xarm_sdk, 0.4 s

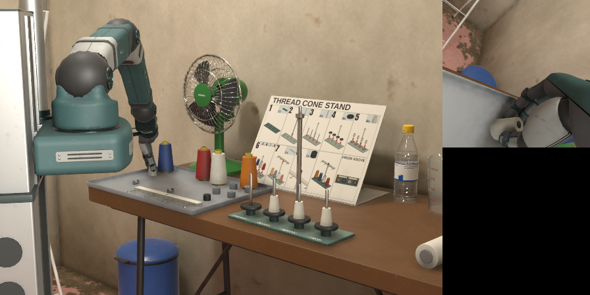R 238 706 775, 23 1 -97, -5 100 0, 16, tips 16 32 124, 24 64 126, 6 62 125. Base. Camera 114 -1384 1233, 17 97 -19, 99 -17 0
arm.set_servo_cartesian([238.1, 706.3, 774.7, 179.8, 13.4, -177.3])
arm.set_gripper_position(143)
arm.move_thumb(15.5, 32.2, 124.2)
arm.move_index(23.7, 64.4, 125.5)
arm.move_middle(6.1, 62.4, 125.5)
base.move(0.0, 0.0, 0.0)

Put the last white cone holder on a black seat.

arm.set_servo_cartesian([243.2, 675.1, 832.7, 180.2, 13.3, -178.3])
arm.set_gripper_position(11)
arm.move_thumb(16.2, 38.9, 122.3)
arm.move_index(22.7, 60.4, 123.5)
arm.move_middle(6.0, 59.2, 123.8)
